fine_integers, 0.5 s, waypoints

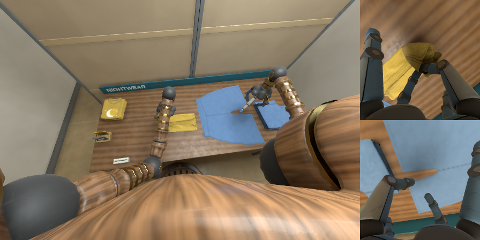R 547 -658 188, 0 0 -100, 87 49 0, 45, tips 0 -33 179, 146 0 157, 0 32 179, -146 0 158. L 552 31 138, 0 20 -98, 1 98 20, 2, tips 0 15 177, 129 0 171, -1 -7 176, -127 0 172. Base. Camera 98 -15 969, 44 -7 -89, -16 -99 0
54728,-65784,18843,-15786,-27155,57,4549,0,-3271,17908,14614,2,15724,-8,3238,17865,-14554,2,15778,55219,3113,13806,-88,-31233,-3100,187,0,1487,17660,12886,0,17121,-51,-661,17637,-12724,1,17225,0,0,0

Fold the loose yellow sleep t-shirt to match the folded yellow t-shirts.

54723,-65792,18827,-15783,-27154,52,4603,0,-3293,17916,14635,2,15705,-8,3294,17891,-14547,2,15817,54886,-3482,13841,-196,-30841,-5963,0,0,-872,16048,12908,0,17109,-35,2854,14707,-12935,1,17120,2,11,-2
